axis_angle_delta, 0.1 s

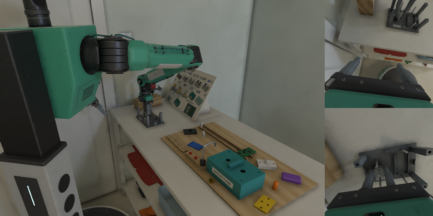R 560 -212 46, -1 -1 -100, -78 -63 1, 30. L 450 35 96, 33 -41 -85, -78 -62 0, 110. Base. Camera -644 -571 610, 90 19 -40, 20 -98 -3

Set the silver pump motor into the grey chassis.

right position: 0.0 0.0 -0.2; gripper: 2.0
left position: 0.0 0.0 0.0
base: 0.0 0.0 0.0
